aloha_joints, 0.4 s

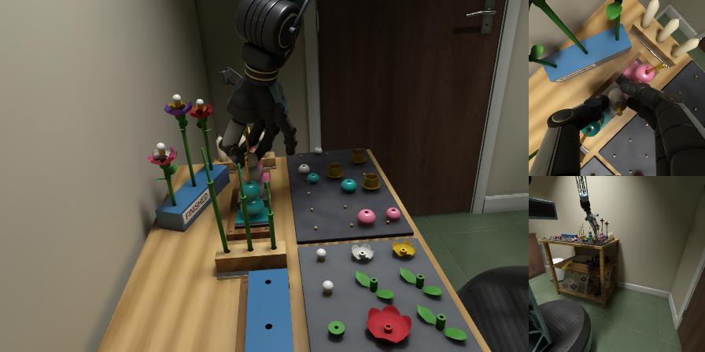R joints -5 47 22 98 124 -39 10, 786 191 921, 28 -19 -94, -58 -81 0, 28, tips 0 -24 176, 30 13 175, 0 27 178, -30 95 176. Torso joints 554. Base. Camera 573 910 1252, 22 -86 -46, -97 -20 -10
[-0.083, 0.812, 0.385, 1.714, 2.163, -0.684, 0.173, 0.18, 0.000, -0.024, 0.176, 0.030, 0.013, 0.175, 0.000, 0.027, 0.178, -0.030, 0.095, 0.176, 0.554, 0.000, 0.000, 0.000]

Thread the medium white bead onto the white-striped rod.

[-0.063, 0.778, 0.414, 1.714, 2.193, -0.717, 0.139, 0.21, 0.000, -0.027, 0.176, 0.030, 0.015, 0.175, 0.000, 0.028, 0.178, -0.030, 0.095, 0.176, 0.554, 0.000, 0.000, 0.000]
